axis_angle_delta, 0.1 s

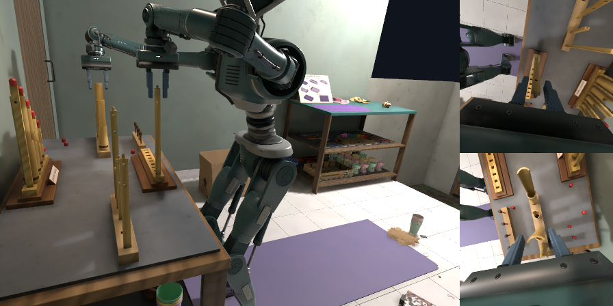R 551 -347 269, -1 35 -94, 100 1 0, 49. L 395 122 314, 0 0 -100, 100 1 0, 31. Base. Camera 563 1011 456, -40 -85 -33, -91 40 8

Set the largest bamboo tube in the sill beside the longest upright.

right gripper: 0.9
left position: 0.0 0.0 0.0; rotation: 0.36 0.68 -0.64 0.1
base: 0.0 0.0 0.0
